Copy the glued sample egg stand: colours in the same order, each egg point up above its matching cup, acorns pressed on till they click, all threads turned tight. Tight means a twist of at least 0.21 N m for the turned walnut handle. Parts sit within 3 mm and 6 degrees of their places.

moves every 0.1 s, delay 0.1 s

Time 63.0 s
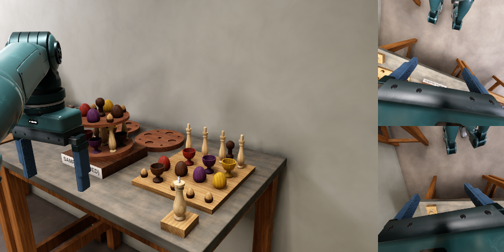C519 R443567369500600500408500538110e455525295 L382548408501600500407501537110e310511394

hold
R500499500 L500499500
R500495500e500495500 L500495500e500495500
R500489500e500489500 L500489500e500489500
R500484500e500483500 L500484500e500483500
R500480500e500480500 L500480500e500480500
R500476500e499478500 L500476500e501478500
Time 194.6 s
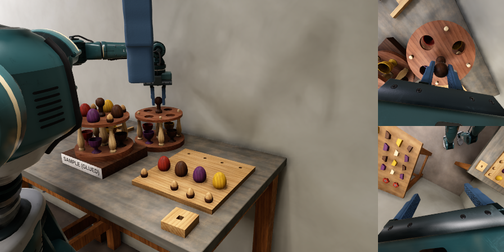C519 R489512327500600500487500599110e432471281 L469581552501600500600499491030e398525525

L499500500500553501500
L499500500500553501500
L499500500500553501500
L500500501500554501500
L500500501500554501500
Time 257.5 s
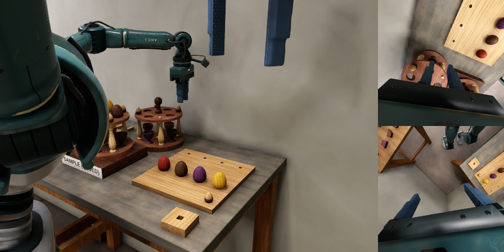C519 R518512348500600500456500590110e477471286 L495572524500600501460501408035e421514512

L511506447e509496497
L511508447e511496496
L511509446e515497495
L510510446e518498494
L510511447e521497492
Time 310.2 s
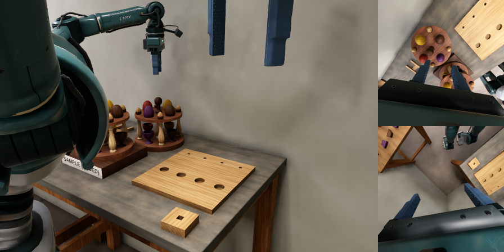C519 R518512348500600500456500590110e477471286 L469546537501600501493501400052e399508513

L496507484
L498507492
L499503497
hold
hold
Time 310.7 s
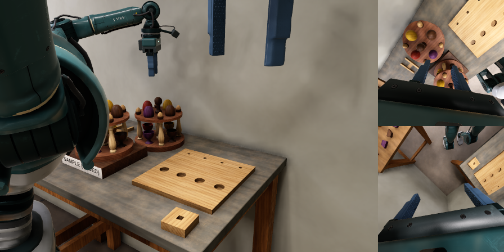C519 R518512348500600500456500590110e477471286 L467547531500600500494500400052e396510513

hold
hold
hold
hold
hold
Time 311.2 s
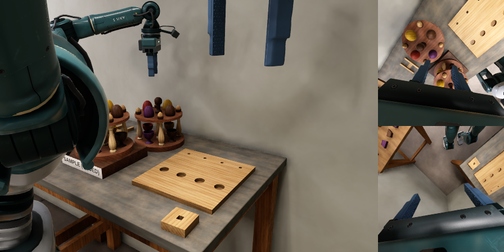C519 R518512348500600500456500590110e477471286 L467547531500600500493500400052e396510513

hold
hold
hold
hold
hold
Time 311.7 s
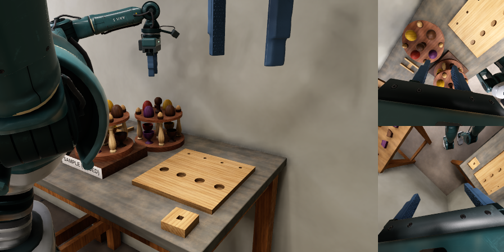C519 R518512348500600500456500590110e477471286 L467547531500600500493500400052e396510513

done
